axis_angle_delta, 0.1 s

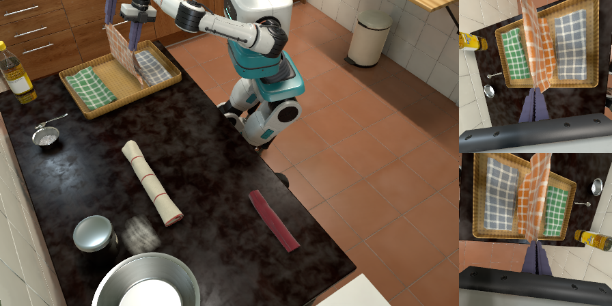R 628 -242 984, 34 14 -93, 86 34 37, 2. L 544 -22 984, 35 14 -93, -86 -34 -37, 2. Base. Camera 486 1357 1897, -16 -62 -77, -97 24 0

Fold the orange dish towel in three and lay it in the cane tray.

right position: 1.5 0.5 -1.2; rotation: 0.37 -0.91 -0.17 0.5; gripper: 0.1
left position: 1.6 0.6 -1.3; rotation: 0.07 -0.84 -0.54 1.0; gripper: 0.1
base: 0.0 0.0 0.0
